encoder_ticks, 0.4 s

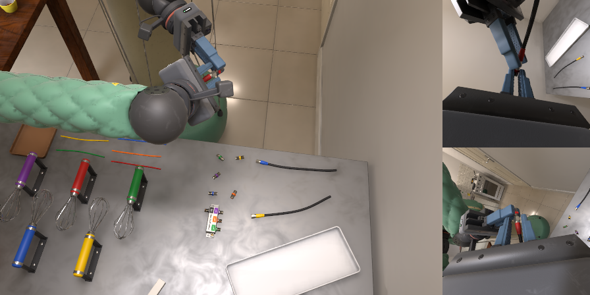R joints 61 63 -58 104 -42 85 -32, 673 -294 1220, -38 78 -50, 78 -2 -62, 22. L joints 110 -7 -117 113 -150 100 -141, 663 -266 1218, 98 -3 -21, -21 1 -98, 10. Torso joints 831. Camera 1066 -601 1814, -37 32 -87, 65 76 0
2746,2769,1384,3227,1566,3016,1682,22,3295,1968,714,3338,344,3190,439,10,831

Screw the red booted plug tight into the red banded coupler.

2739,2783,1400,3256,1513,2974,1627,8,3294,1968,713,3336,344,3188,438,0,831
